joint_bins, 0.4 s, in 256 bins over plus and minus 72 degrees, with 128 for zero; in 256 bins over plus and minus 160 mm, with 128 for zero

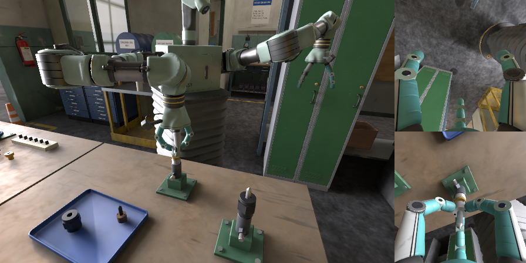R joints 97 53 -95 121 -120 107 49, 421 -242 145, 0 0 -100, -96 26 0, 20, tips 0 -19 131, 15 9 131, -15 8 132. L joints 102 -9 72 107 24 133 119, 374 452 289, 0 0 -100, 0 -100 0, 142, tips 0 82 147, 71 -41 147, -71 -41 147. Torso joints 377. Base. Camera 893 -427 450, -79 44 -43, 48 88 1

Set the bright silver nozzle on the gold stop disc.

126 129 128 128 128 126 127 9 128 128 128 128 128 128 128 128 128 128 128 128 128 128 128 128 255 128 128 128 128 128 128 128 128 128 128 128 128 128
